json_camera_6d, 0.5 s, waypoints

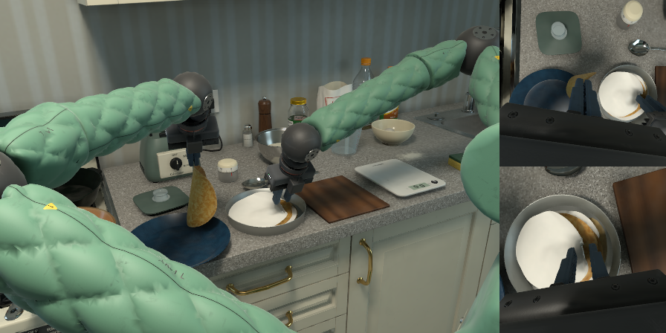R 82 80 1124, -15 64 75, 92 -19 34, 22. L -133 -16 1031, -7 61 79, 97 -13 19, 1. Base. Camera 561, -4 -92 -39
{"right": {"position": [0.082, 0.080, 1.124], "rotation": [-0.361, -0.745, 0.561, 0.920, -0.189, 0.342], "gripper": 0.022}, "left": {"position": [-0.133, -0.016, 1.031], "rotation": [-0.217, -0.779, 0.589, 0.973, -0.127, 0.191], "gripper": 0.001}, "base": [0.000, 0.000, 0.000]}

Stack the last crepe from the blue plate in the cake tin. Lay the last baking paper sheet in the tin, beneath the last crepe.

{"right": {"position": [0.082, 0.049, 1.114], "rotation": [-0.361, -0.746, 0.560, 0.921, -0.188, 0.342], "gripper": 0.022}, "left": {"position": [-0.132, -0.016, 1.030], "rotation": [-0.217, -0.778, 0.589, 0.973, -0.126, 0.191], "gripper": 0.004}, "base": [0.000, 0.000, 0.000]}
